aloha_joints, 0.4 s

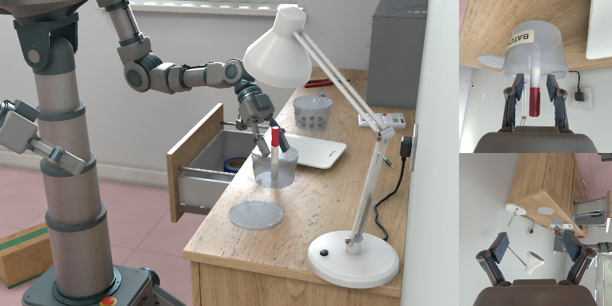R joints -31 36 46 123 87 -79 117, 317 -426 458, 57 48 -67, -76 62 -20, 96. L joints 10 6 -14 94 31 -60 149, 539 71 303, 55 -50 -67, 67 74 0, 43. Torso joints 476. Camera 833 -1141 848, -29 86 -41, 95 31 -2
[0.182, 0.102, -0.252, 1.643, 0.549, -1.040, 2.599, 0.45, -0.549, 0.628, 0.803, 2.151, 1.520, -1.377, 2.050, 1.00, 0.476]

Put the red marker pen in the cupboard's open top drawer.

[0.182, 0.101, -0.253, 1.644, 0.546, -1.041, 2.601, 0.13, -0.549, 0.628, 0.803, 2.151, 1.520, -1.377, 2.050, 1.00, 0.476]
